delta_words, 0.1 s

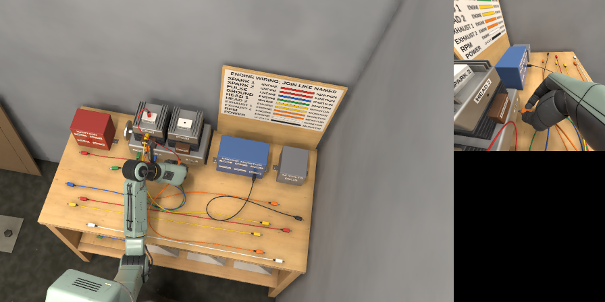R -95 1619 725, 6 79 60, 93 17 -33, 0, tips 19 44 148, 21 70 150, 8 54 75, -14 51 68. Base. Camera 1746, 5 90 44, 100 -6 0

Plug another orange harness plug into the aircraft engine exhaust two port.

R right 2 away 12 tipaway 0t506534484i507466483m500500500r500500500 B500500500
